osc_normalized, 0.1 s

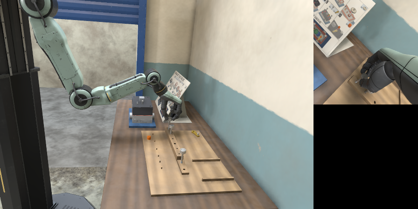R 594 287 908, 0 0 -100, 82 58 1, 15, tips 20 38 148, 31 72 150, 7 73 149, -13 48 73. Base. Camera 748 -782 1343, -20 92 -32, 97 23 7

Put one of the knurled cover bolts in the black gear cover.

[-0.024, 0.020, 0.104, 0.001, -0.001, 0.034, 1.00, 0.000, 0.000, 0.000, 0.000, 0.000, 0.000, 0.000, 0.000, 0.000, 0.000, 0.000, 0.000, 0.000, 0.000, 0.000]
